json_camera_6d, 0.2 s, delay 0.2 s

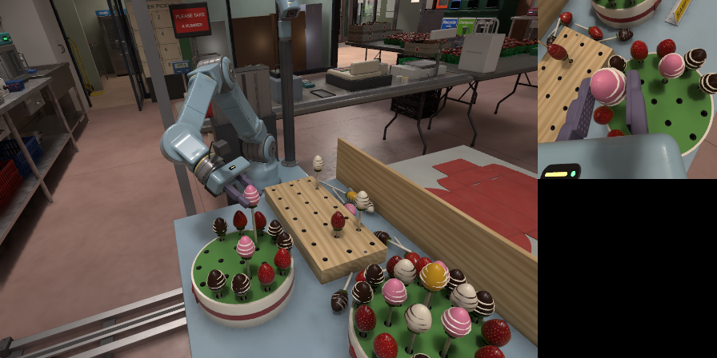R -48 45 613, 75 63 -20, -55 42 -73, 34. Base. Camera 556, -7 -87 -50
{"arm": {"position": [-0.048, 0.045, 0.613], "rotation": [0.372, -0.657, -0.656, -0.547, 0.415, -0.727], "gripper": 0.034}, "base": [0.000, 0.000, 0.000]}

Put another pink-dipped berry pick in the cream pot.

{"arm": {"position": [-0.047, 0.053, 0.618], "rotation": [0.370, -0.655, -0.659, -0.554, 0.413, -0.722], "gripper": 0.033}, "base": [0.000, 0.000, 0.000]}
